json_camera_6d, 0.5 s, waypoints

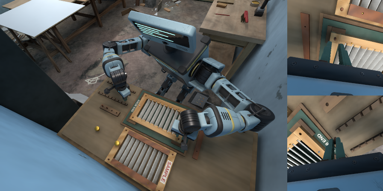R -124 19 838, 4 57 82, -63 -63 46, 6. L 196 215 679, 6 55 83, -88 -36 31, 20. Base. Camera 1675, -6 -55 -83
{"right": {"position": [-0.124, 0.019, 0.838], "rotation": [-0.777, 0.538, -0.328, -0.628, -0.625, 0.462], "gripper": 0.006}, "left": {"position": [0.196, 0.215, 0.679], "rotation": [-0.467, 0.752, -0.466, -0.882, -0.359, 0.305], "gripper": 0.020}, "base": [0.000, 0.000, 0.000]}

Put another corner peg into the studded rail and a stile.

{"right": {"position": [0.002, -0.024, 0.867], "rotation": [-0.776, 0.548, -0.313, -0.628, -0.626, 0.462], "gripper": 0.000}, "left": {"position": [0.196, 0.215, 0.679], "rotation": [-0.467, 0.752, -0.466, -0.882, -0.359, 0.306], "gripper": 0.020}, "base": [0.000, 0.000, 0.000]}
